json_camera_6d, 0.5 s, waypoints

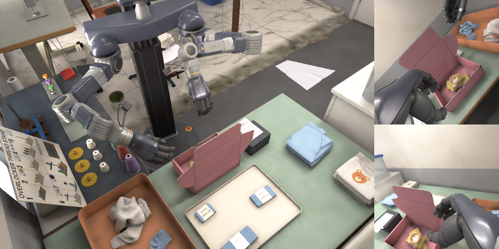R -71 76 982, 62 10 78, 64 50 -58, 36, tips 15 21 125, 21 72 126, 4 72 125, -12 73 122, -28 75 109. L 47 -65 1169, 12 71 70, -30 -65 70, 43, tips 15 -17 124, 21 -75 126, 4 -75 125, -12 -76 122, -27 -78 110. Base. Camera 1077, -8 -65 -76
{"right": {"position": [-0.071, 0.076, 0.982], "rotation": [0.452, -0.857, -0.247, 0.641, 0.505, -0.578], "gripper": 0.036, "thumb": [0.015, 0.021, 0.125], "index": [0.021, 0.072, 0.126], "middle": [0.004, 0.072, 0.125], "ring": [-0.012, 0.073, 0.122], "little": [-0.028, 0.075, 0.109]}, "left": {"position": [0.047, -0.065, 1.169], "rotation": [-0.947, 0.293, -0.129, -0.296, -0.646, 0.704], "gripper": 0.043, "thumb": [0.015, -0.017, 0.124], "index": [0.021, -0.075, 0.126], "middle": [0.004, -0.075, 0.125], "ring": [-0.012, -0.076, 0.122], "little": [-0.027, -0.078, 0.110]}, "base": [0.000, 0.000, 0.000]}

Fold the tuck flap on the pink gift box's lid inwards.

{"right": {"position": [-0.052, 0.114, 0.961], "rotation": [0.377, -0.831, -0.409, 0.586, 0.556, -0.590], "gripper": 0.036, "thumb": [0.015, 0.022, 0.125], "index": [0.021, 0.072, 0.126], "middle": [0.004, 0.071, 0.125], "ring": [-0.012, 0.073, 0.122], "little": [-0.028, 0.075, 0.109]}, "left": {"position": [0.035, -0.032, 1.051], "rotation": [-0.939, 0.317, -0.133, -0.313, -0.626, 0.714], "gripper": 0.031, "thumb": [0.016, -0.027, 0.123], "index": [0.021, -0.069, 0.125], "middle": [0.004, -0.071, 0.124], "ring": [-0.012, -0.073, 0.122], "little": [-0.027, -0.075, 0.110]}, "base": [0.000, 0.000, 0.000]}
